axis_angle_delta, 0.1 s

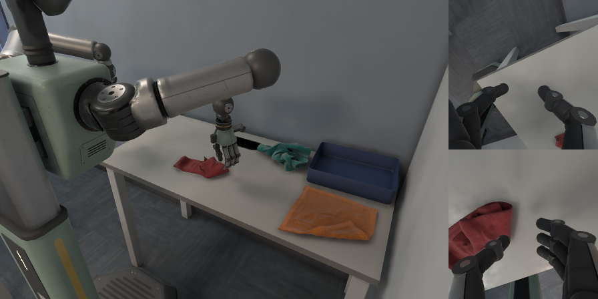R 479 -266 88, 0 -2 -100, -36 -93 2, 38, tips 0 -28 145, 23 27 147, 0 27 147, -23 27 146. L 457 303 134, 0 0 -100, 86 -51 0, 42, tips 0 31 145, 23 -103 129, 0 -29 147, -23 -103 129. Base. Camera -343 -773 726, 73 45 -52, 52 -85 -1

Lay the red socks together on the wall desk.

right position: 0.3 0.5 -0.7; rotation: 0.81 -0.28 0.52 2.9; gripper: 3.7; thumb: 0.0 0.0 0.0; index: 0.0 0.0 0.0; middle: 0.0 0.0 0.0; ring: 0.0 0.0 0.0
left position: 0.0 0.0 0.0; gripper: 4.2; thumb: 0.0 0.0 0.0; index: 0.0 0.0 0.0; middle: 0.0 0.0 0.0; ring: 0.0 0.0 0.0
base: 0.0 0.0 0.0
